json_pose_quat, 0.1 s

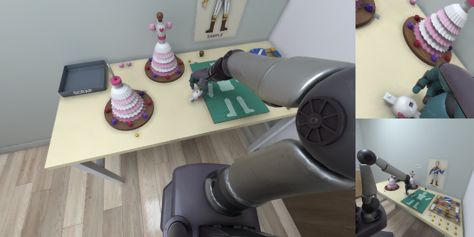R 451 82 55, 0 0 -100, 76 65 0, 29, tips 15 16 124, 15 77 126, 7 43 74, -10 41 66, -21 39 60. Base. Camera 9 156 547, 52 2 -86, 3 -100 0
{"arm": {"position": [0.451, 0.082, 0.055], "rotation": [0.001, -0.420, -0.907, 0.002], "gripper": 0.029, "thumb": [0.015, 0.016, 0.124], "index": [0.015, 0.077, 0.126], "middle": [0.007, 0.043, 0.074], "ring": [-0.010, 0.041, 0.066], "little": [-0.021, 0.039, 0.060]}, "base": [0.000, 0.000, 0.000]}

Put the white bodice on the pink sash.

{"arm": {"position": [0.450, 0.083, 0.040], "rotation": [0.000, -0.420, -0.907, 0.001], "gripper": 0.021, "thumb": [0.015, 0.021, 0.124], "index": [0.015, 0.071, 0.126], "little": [-0.021, 0.039, 0.059]}}
